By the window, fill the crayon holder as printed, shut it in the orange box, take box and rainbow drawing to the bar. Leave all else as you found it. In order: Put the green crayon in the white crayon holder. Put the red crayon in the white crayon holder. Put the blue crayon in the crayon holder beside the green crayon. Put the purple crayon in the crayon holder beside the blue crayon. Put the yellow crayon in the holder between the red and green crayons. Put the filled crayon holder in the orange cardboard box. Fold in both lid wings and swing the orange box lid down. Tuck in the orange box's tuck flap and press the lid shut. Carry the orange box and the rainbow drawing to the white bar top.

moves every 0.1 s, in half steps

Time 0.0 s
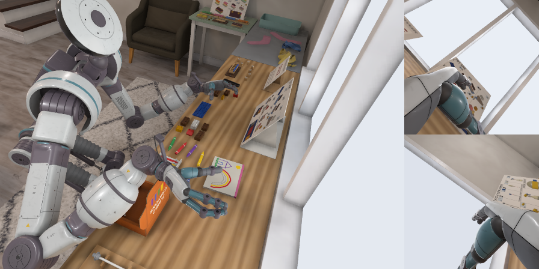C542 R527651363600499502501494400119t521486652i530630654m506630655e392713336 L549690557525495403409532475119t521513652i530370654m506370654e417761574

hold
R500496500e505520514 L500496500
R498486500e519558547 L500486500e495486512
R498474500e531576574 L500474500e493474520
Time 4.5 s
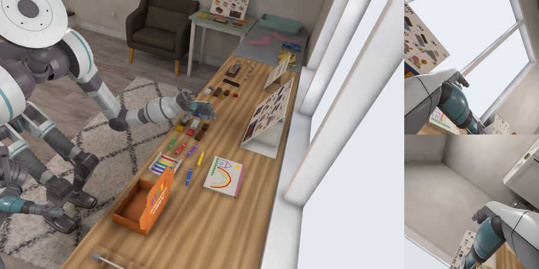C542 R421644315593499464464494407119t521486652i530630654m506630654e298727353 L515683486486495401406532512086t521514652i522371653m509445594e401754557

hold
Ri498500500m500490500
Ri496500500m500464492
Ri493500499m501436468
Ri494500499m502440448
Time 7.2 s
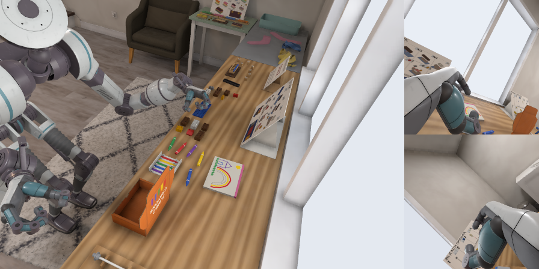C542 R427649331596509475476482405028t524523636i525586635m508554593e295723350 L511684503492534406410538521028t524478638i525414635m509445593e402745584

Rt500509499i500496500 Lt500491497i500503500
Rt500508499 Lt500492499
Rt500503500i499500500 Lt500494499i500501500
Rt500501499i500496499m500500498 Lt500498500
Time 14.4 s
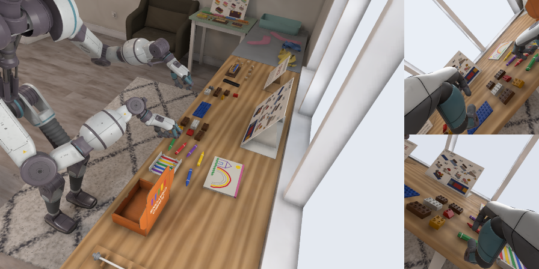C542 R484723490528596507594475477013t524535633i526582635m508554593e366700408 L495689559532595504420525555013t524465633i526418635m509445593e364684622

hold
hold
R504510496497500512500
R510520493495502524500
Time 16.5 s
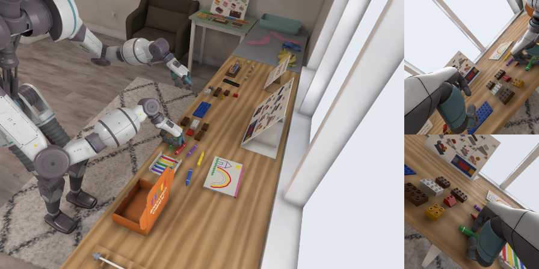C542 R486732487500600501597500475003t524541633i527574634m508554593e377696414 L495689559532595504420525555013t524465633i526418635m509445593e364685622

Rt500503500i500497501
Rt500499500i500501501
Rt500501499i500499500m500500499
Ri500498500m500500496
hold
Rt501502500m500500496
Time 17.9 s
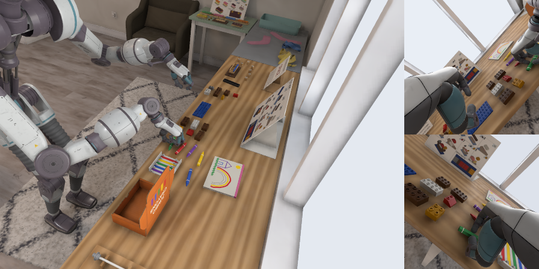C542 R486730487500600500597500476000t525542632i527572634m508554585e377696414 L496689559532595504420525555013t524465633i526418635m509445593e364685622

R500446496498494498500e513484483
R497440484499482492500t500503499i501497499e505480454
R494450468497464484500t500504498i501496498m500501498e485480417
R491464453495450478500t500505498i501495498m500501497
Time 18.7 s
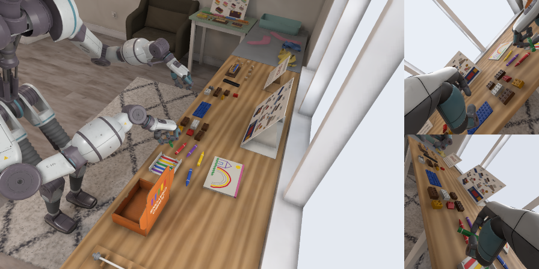C542 R484714471524597499590478536000t524544633i527571635m508555580e370684381 L495689559532595504420525555013t524465633i526418635m509445593e364684622

R496500444488434493500e499408390
R496512444486436499500e514398405
R498518442484438505500e531390422
R498526444481440511500
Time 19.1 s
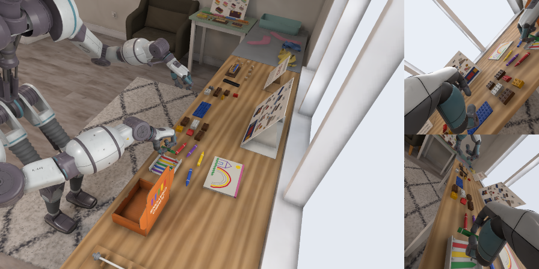C542 R484716461526597499569483571000t524544633i527571635m508555579e373664361 L495689559532595504420525555013t524465633i526418635m509445593e364685622

R499528446479442513500
R501526454481450511500
R500520464485462509500
R499514478490474507500
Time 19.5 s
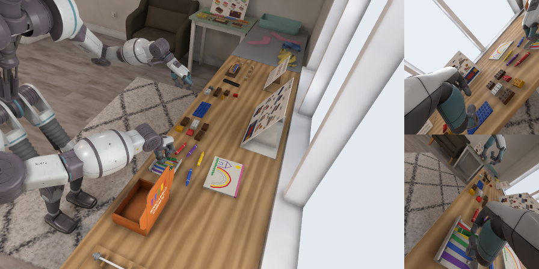C542 R483721451521598493538498592000t524544633i527571635m508555579e380650357 L496689559532595504420525555013t524465633i526418635m509445593e365685622

hold
hold
R500500500
hold
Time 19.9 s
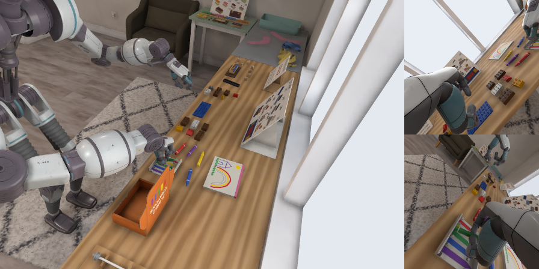C542 R483721450520598493535500593000t524544633i527571635m508555579e381648357 L495689559532595504420525555013t524465633i526418635m509445593e364685622

hold
hold
R502506492503502510500
R505510484507506520500
R503514488507504518500
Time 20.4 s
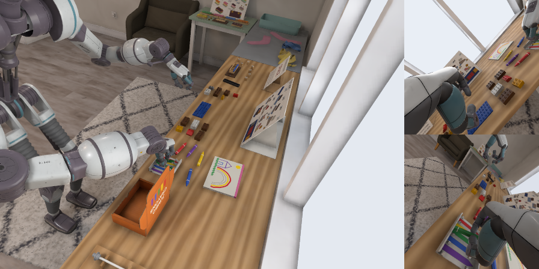C542 R484722449513599495537500593000t524544633i527571635m508555579e382649358 L495689559532595504420525555013t524465633i526418635m509445593e364685622

R498518496505502512500
R496520500
R498518500502500504500
R500518500502500504500
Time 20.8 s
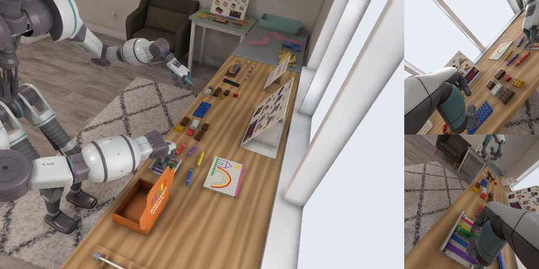C542 R483726448507600497538500592000t524544633i527571635m508555579e383651360 L495689559532595504420525555013t524465633i526418635m509445593e364685622

R500518500502500504500t501504499m500501499
R500512500t500501499i500499499m500500499
R500506500t500499500i500501500m500499500
Rm500499501
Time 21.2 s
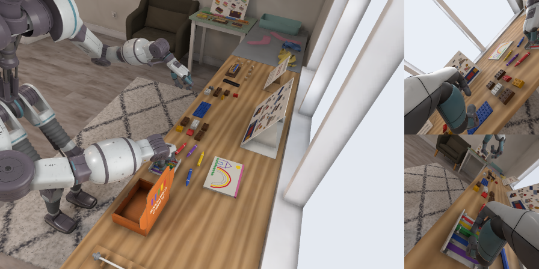C542 R483729448505600498538500592000t524543633i527571635m509555579e383652361 L496689559532595504420525555013t524465633i526418635m509445593e364685622

Rt500499500i500501500
Rt500499500i500501500
Rt500497500i499503500
Rt500497500
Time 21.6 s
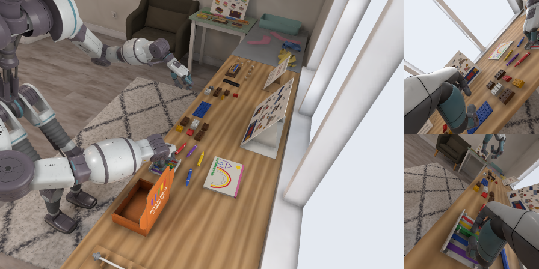C542 R483729448505600498538500592002t524542633i527573635m509555580e383652361 L495689559532595504420525555013t524465633i526418635m509445593e364685622

Rt500498500i499504500m500499506
Rm500499508
Rm500499509
Rm500501507
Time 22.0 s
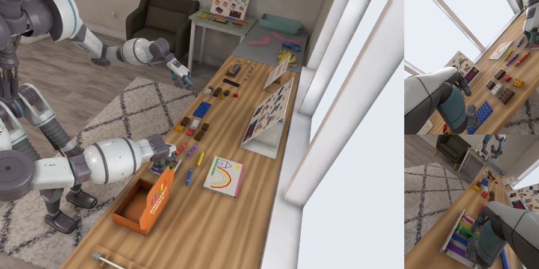C542 R483729448505600498538500592005t524540633i526577635m508554587e383652361 L495689559532595504420525555013t524465633i526418635m509445593e364685622

Rm500501505
Rm500500503
Rm500500502
R500496500 L500502496
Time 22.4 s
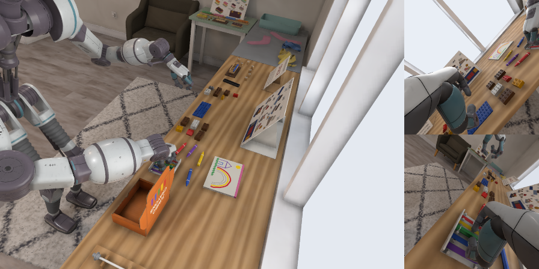C542 R483729448505600498538500592006t524540633i526577635m509554592e383652361 L495689559532595504420525555013t524465633i526418635m509445593e364685622

R500482500 L500508476498500500500
R498464498500502500500t500498500i500502500 L501514450496498502500
R487448487500510498500t500495501i499505500e484470469 L501522422494498504500e523536451
R472438472502518496500e461464447 L502530400494498504500e528546438
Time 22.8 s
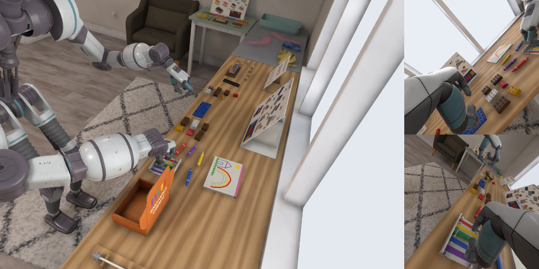C542 R481720447506600497542500591010t524537633i526580635m509554593e382649358 L496693547530595501419525553013t524465633i526418635m509445593e367689616

R451426449504532492500t500497500 L499534386492498503500e529550426
R432422432507544490500 L500534378492498503500e529552418
R419424423509556489500 L500532376492498503500
R415436423509562487500 L500536378492498503500
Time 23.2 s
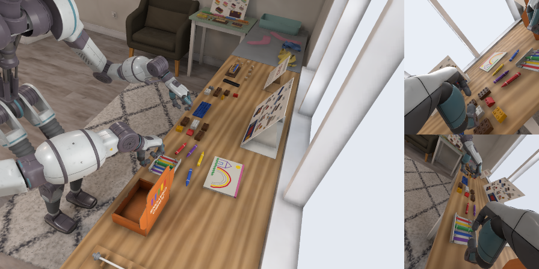C542 R470706435512599499566493575013t524535633i526582635m509554593e362642341 L496699524528596497418526551013t524465633i526418635m509445593e374699600

R417450423509566485500 L501540382492498503500
R421460425509566485500 L501544388492498503500
R421466425509566487500 L500550398494498504500
R423466425507568484500 L500552406496498502500
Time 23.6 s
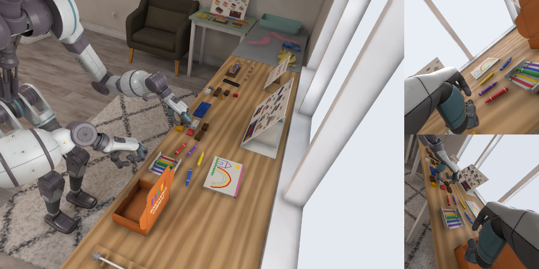C542 R453697419521598498591481536013t524535633i526582635m509554593e332644332 L496709500525596492416526548013t524465633i526418635m509445593e377707581

R424468427507566484500 L501554418496500500500
R430470431507562486500 L499556428
R443478444505550490500e438494494 L499548446
R460486461502536492500 L500536462
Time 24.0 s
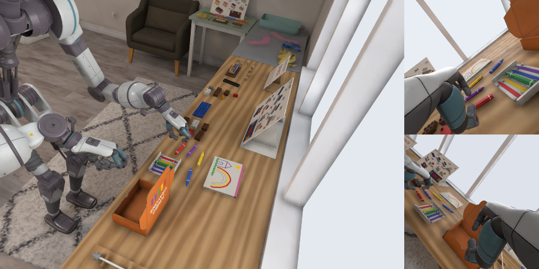C542 R437690404529595492595470491013t524535633i526582635m509554593e313644330 L496720484525596490416526547013t524465633i526418635m509445593e375712569

R481494481500520496500 L501520482
hold
hold
hold
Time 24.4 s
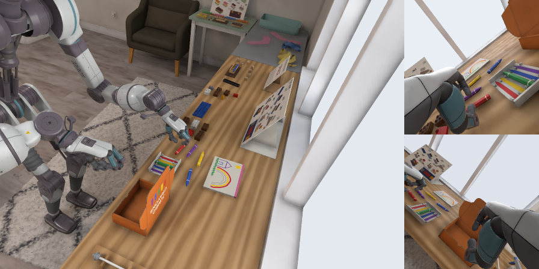C542 R436689402530595491594469486013t524535633i526582635m509554593e311644330 L496722483525596490416527547013t524465633i526418635m509445593e375712567

R500502498
hold
L504504498503500508500
L510514493509500523500
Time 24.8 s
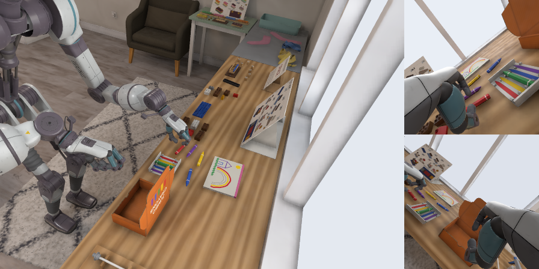C542 R436689402530595490594469486013t524535633i526582635m509554593e311644330 L497723482521597492415523548013t524465633i526418635m509445593e376712567

L515522489512500533500
L515530489514500533500
L510530493512500525500
L506526496507500514500
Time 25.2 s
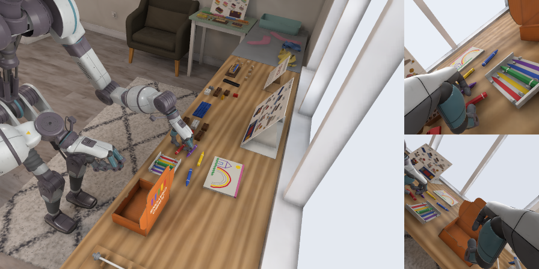C542 R436690402530595490594469486013t524535633i526582635m509554593e311644330 L498729481501600500413501549013t524465633i526418635m509445593e388710561

L500518500
hold
hold
hold
R500500500 Lt500497500i500503500
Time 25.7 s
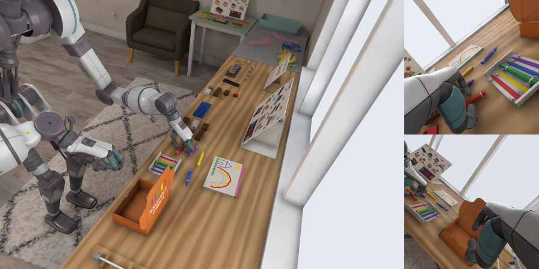C542 R436690402530595490594469486013t524535633i526582635m509554593e311644330 L498731481500600501413500549013t524465633i526418635m509445593e389710560

Lt500496500i500504500
Lt500496500i500504500
Li501504500
Li501504500
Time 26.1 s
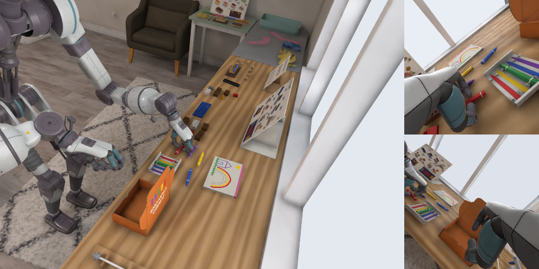C542 R436689402530595490594469486013t524535633i526582635m509554593e311644330 L498731481500600501413500549006t524461633i527423635m509445593e389710560

Lt500499500i501504500
Lt500498500i500504500
Lt500497500i500504500
Lt500496500i500504500
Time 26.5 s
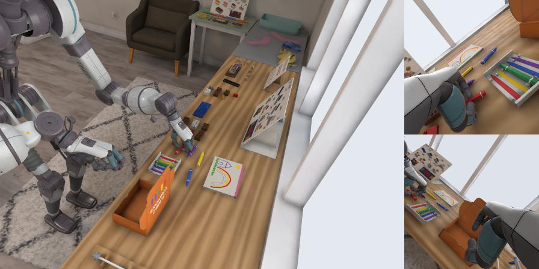C542 R436689402530595490594469486013t524535633i526582635m509554593e311644330 L498731481500600501413500549002t524459633i527428635m509445593e389710560

Lt500499500i500500501
Lt500499499i500501499m500500499
Lt500498498i500503498m500500497
Lm500501496
Lt501497499i501504499m500500496
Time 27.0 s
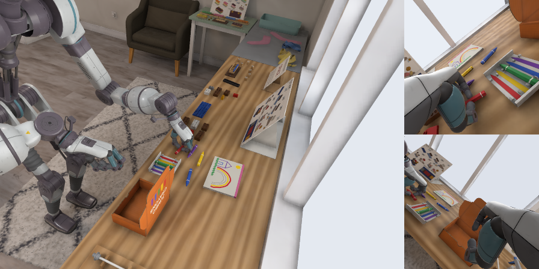C542 R436690402530595490594469486013t524535633i526582635m509554593e311644330 L498731481500600501413500549001t524458633i527428635m509445591e389710560

Lm500500496
Lm500500496
Lt500496499
L500498500m500500498
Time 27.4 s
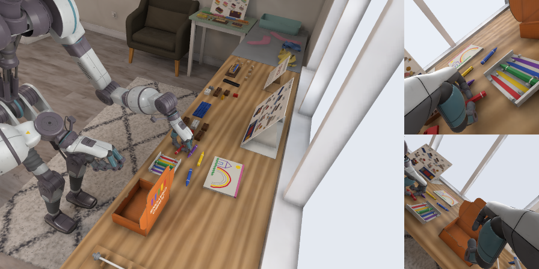C542 R436689402530595490594469486013t524535633i526582635m509554593e311644330 L498730481500600501413500549000t524458633i527429635m509446586e389710560

L500490500
L500480500
L502472500i500504499m500500499
L498458496500504498500t500496499i500504498m500500498
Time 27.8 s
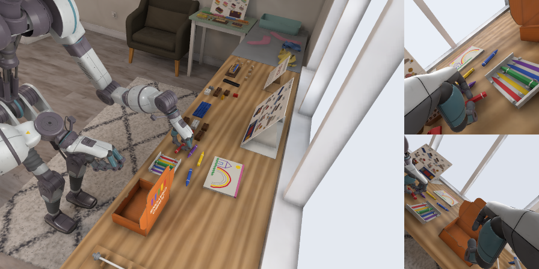C542 R436689402530595490594469486013t524535633i526582635m509554593e311644330 L498727481500600501413500549000t524457633i527429635m509446585e390709560

L497440492498514494500i501505498m500499497e518492503
L489436483499530488500t501494498i501506497m500499497
L484450475497548480500m500499497
L478466469498560476500m500500497
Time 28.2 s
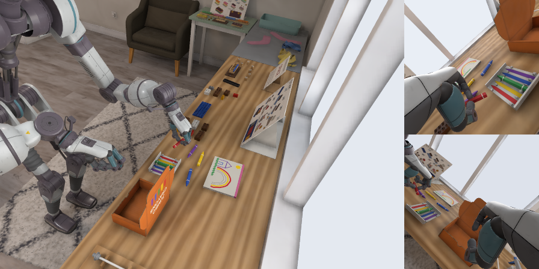C542 R436689402530595490594469486013t524535633i526582635m509554593e311644330 L497716478507600500421506561000t524457633i527430636m509445582e394707565

L478474469498566476500
L478480467497568478500
L478492467499568484500e539464547
L480504465501570488500e548464531
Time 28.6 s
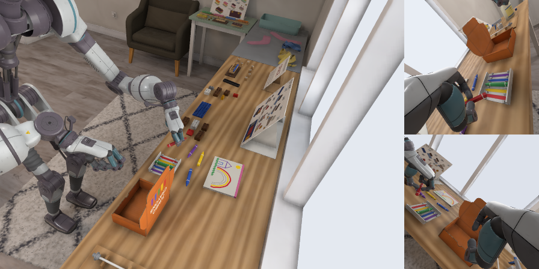C542 R436689402530595490594469486013t524535633i526582635m509554593e311644330 L492711470523597491465516592000t524457633i527430636m509445579e400701577

L482514463504572492500e561462514
L482526463508570499500e566462496
L482532463510568503500e570464476
L486532467510562503500e562472466
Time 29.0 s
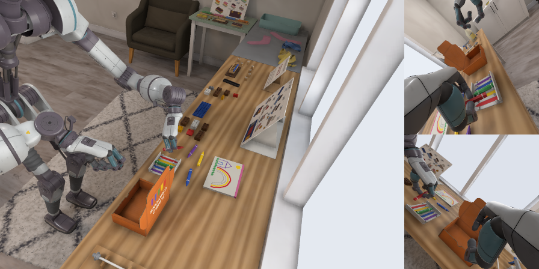C542 R436689402530595490594469486013t524535633i526582635m509554593e311644330 L488715462521597486515511598000t524457633i527430636m509445579e413693577

L490528473510548503500
L493516484506532502500
L496506494
hold
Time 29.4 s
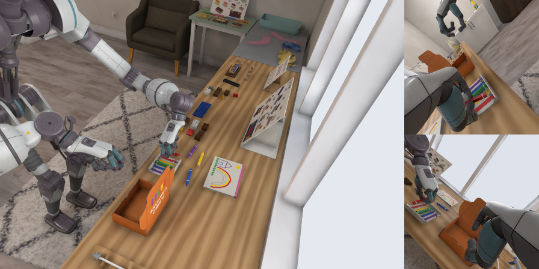C542 R436690402530595490594469486013t524535633i526582635m509554593e311644330 L487719458517598485538507592000t524457633i527430636m509445579e420690571

hold
hold
L498514502497498510500
L494526506493498520500
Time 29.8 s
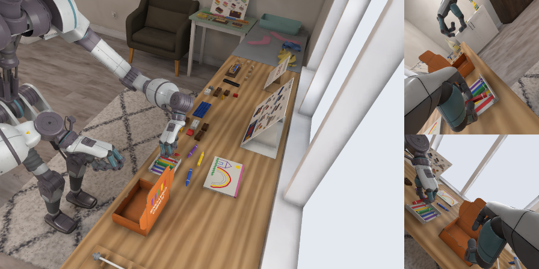C542 R436689402530595490594469486013t524535633i526582635m509554593e311644330 L487719458516598485538508592000t524457633i527430636m509445579e420690571

L494530508495498522500
L496522506497498516500
L496518502499500510500
L496518502502500506500
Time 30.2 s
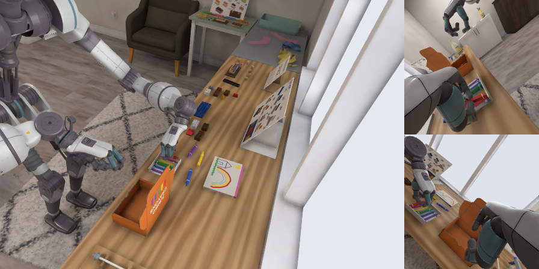C542 R436689402530595490594469486013t524535633i526582635m509554593e311644330 L485724460503598482535516592000t524457633i527430636m509445579e418692570

L498518500504500506500
L500516500t501496498i501505497
L502510500502500502500t500499499i500502499
Lt500501500i500499500
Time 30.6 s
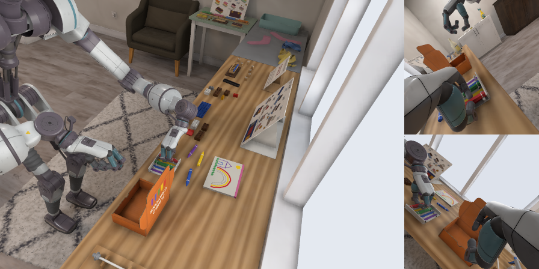C542 R436689402530595490594469486013t524535633i526582635m509554593e311644330 L484728460499599484535516592000t524457633i527430636m509445579e419692569

hold
Lt500501500i500499500
Lt500501500i500499500
Lt500503500i500497500
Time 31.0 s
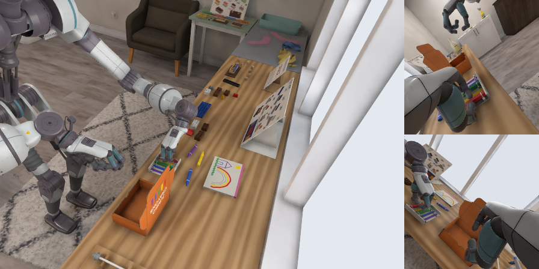C542 R436689402530595490594469486013t524535633i526582635m509554593e311644330 L484728460499599484535515592001t524458633i527428636m509445579e419692569

Lt500504500i499495500m500500501
Lt500502500m500501507
Lm500500507
Lm500500507
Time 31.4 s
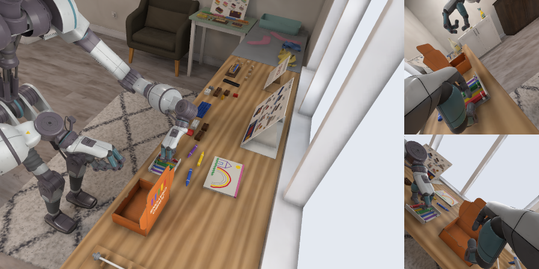C542 R436689402530595490594469486013t524535633i526582635m509554593e311644330 L484728460499599484535515592006t524461633i526424636m509446584e419692569

Lm500500507
Lm500501506
Lm500500505
hold
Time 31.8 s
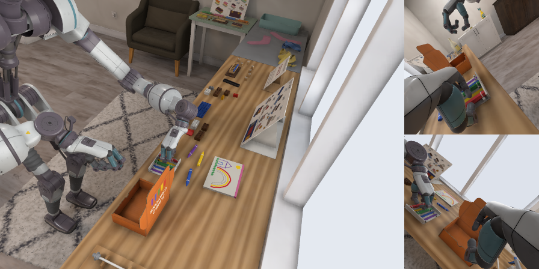C542 R436689402530595490594469486013t524535633i526582635m509554593e311644330 L484728460499599484535515592006t524461633i526423636m509446592e419692569

R502500502 L500498500
R517504519 L500484500
R536510538502500500500 L500466504500498500500t500501500i500498499
R558516562 L503452520500494500500t500505500i499495499
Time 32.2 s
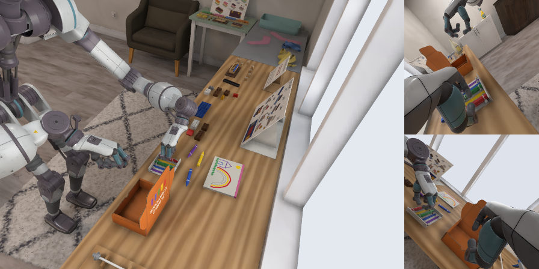C542 R441691407530595491594469486013t524535633i526582635m509554593e316649332 L484723460500599484534515593007t524461633i526422635m509445593e420691569

R573518577504500500500e599570546 L505446542500486500500
R582520591e613570557 L509442575498476498500
R586520596504498498500e612568565 L510438601498468496500t500501500i500499500
R588524592504498498500e606564571 L509442615498462494500
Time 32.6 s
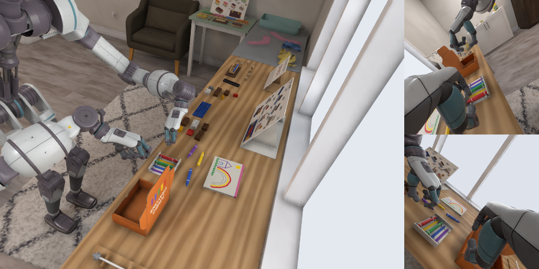C542 R458695426530595495594470486013t524535633i526582635m509554593e338663344 L486711477505599484516515598013t524465633i526418635m509445593e415688583

R589528582e598554572 L511444619498458494500
R594534566502500498500e586540570 L512450621498454494500
R597542550504500498500e572532563 L512458625498452494500e422480597
R596548530e559522552 L512468627499448492500e412484589
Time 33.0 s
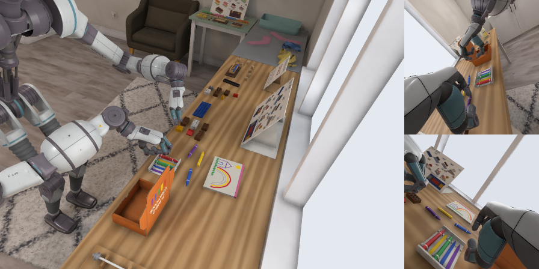C542 R478703439529596497594471485013t524535633i526582635m509554593e357672358 L489701503515598486484516597013t524465633i526418635m509445593e402684605

R593550514502500498500e549516543 L512472627499446492500e407486578
R588552498502500498500e540510537 L512472627499446492500e408490566
R583554487e534508530 L512474627499446490500e407496550
R579554481e530506526 L514476627501444490500e410506532
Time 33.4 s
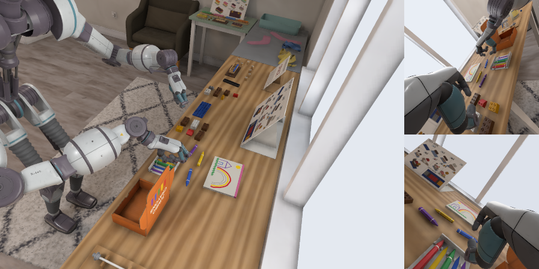C542 R496714439529596498594471485013t524535633i526582635m509554593e367675367 L492695530525596492449520583013t524465633i526418635m509445593e383682619

R575550479 L514476625501446492500e417514515
R561540480502500498500 L513476617501450492500
R543530485 L512480603501454492500
R521518489 L509486579500464494500
